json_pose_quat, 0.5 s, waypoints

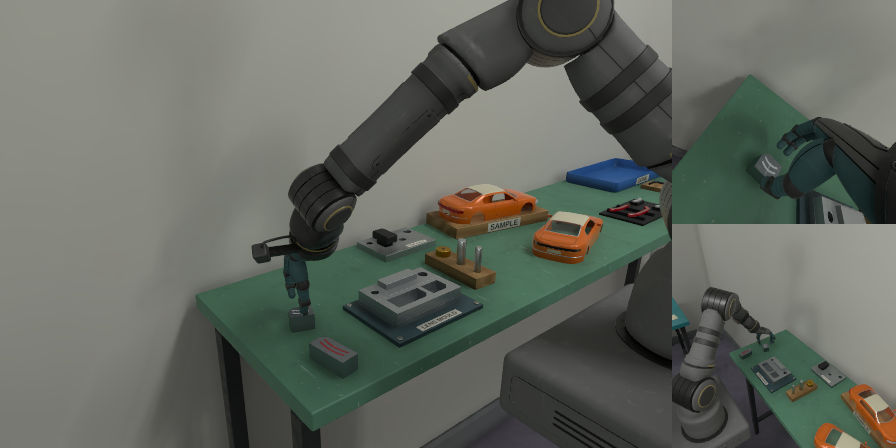R 463 277 47, 0 0 -100, 94 -33 0, 40, tips 13 13 104, 20 66 105, 5 66 105. Base. Camera -112 611 413, 77 -54 -35, -58 -81 -2
{"arm": {"position": [0.463, 0.277, 0.047], "rotation": [0.000, 0.815, 0.579, 0.001], "gripper": 0.040, "thumb": [0.013, 0.013, 0.104], "index": [0.020, 0.066, 0.105], "middle": [0.005, 0.066, 0.105]}, "base": [0.000, 0.000, 0.000]}

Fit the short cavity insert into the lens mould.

{"arm": {"position": [0.464, 0.277, 0.028], "rotation": [-0.002, 0.815, 0.579, 0.001], "gripper": 0.029, "thumb": [0.013, 0.019, 0.104], "index": [0.020, 0.062, 0.105], "middle": [0.005, 0.063, 0.104]}}
